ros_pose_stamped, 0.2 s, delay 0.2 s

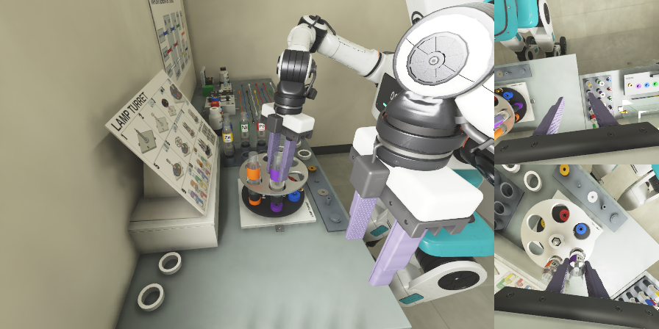R 429 80 169, 12 8 -99, -63 77 -1, 37. L 314 368 246, 0 0 -100, -16 99 0, 60. Base. Camera 452 576 547, 9 -81 -58, -100 -7 -5
right_pose: {position: {x: 0.4288, y: 0.0802, z: 0.1692}, orientation: {x: -0.337, y: 0.939, z: 0.019, w: 0.070}}
right_gripper: {position: 0.0365}
left_pose: {position: {x: 0.3137, y: 0.3678, z: 0.2465}, orientation: {x: -0.078, y: 0.997, z: 0.002, w: 0.001}}
left_gripper: {position: 0.0600}
base: {forward: 0.0000, left: 0.0000, turn_left: 0.000}

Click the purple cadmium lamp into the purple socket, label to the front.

right_pose: {position: {x: 0.4285, y: 0.0796, z: 0.1544}, orientation: {x: -0.337, y: 0.939, z: 0.019, w: 0.069}}
right_gripper: {position: 0.0003}
left_pose: {position: {x: 0.3136, y: 0.3677, z: 0.2467}, orientation: {x: -0.078, y: 0.997, z: 0.002, w: 0.001}}
base: {forward: -0.0002, left: 0.0000, turn_left: 0.000}
